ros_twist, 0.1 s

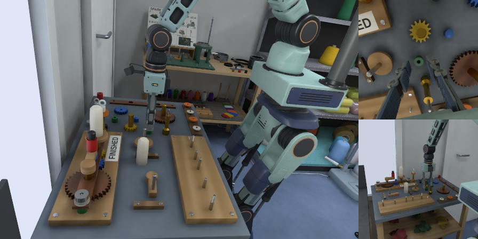R 513 93 47, 1 0 -100, 0 -100 0, 36. Base. Camera 572 824 447, -19 -87 -46, -98 14 15

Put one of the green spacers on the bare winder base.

twist: {linear: {x: 0.000, y: 0.000, z: -0.062}, angular: {x: 0.08, y: 0.04, z: 0.00}}
gripper: {position: 0.036}
cmd_vel: {linear: {x: 0.000, y: 0.000}, angular: {z: 0.00}}
